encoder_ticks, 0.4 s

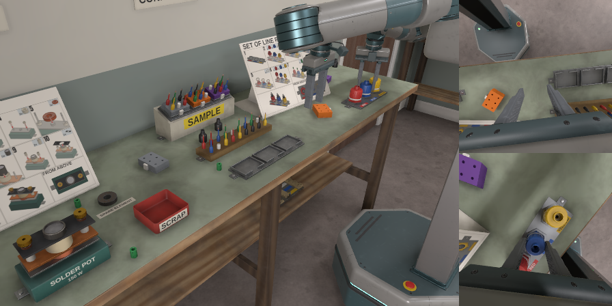R joints 47 36 -74 132 -123 104 152, 390 -135 55, 0 0 -100, -90 -43 0, 49. L joints 76 69 -97 142 71 -82 77, 369 317 129, 0 0 -100, -4 100 0, 62. Torso joints 776. Base. Camera -267 1393 651, 60 -62 -52, -72 -70 0
2588,2457,1207,3555,653,3230,3776,49,2918,2834,948,3667,2859,1112,2924,62,776,0,0,2048

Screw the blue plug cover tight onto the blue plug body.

2588,2455,1213,3557,657,3236,3794,64,2915,2875,948,3644,2863,1130,2863,34,776,0,0,2048
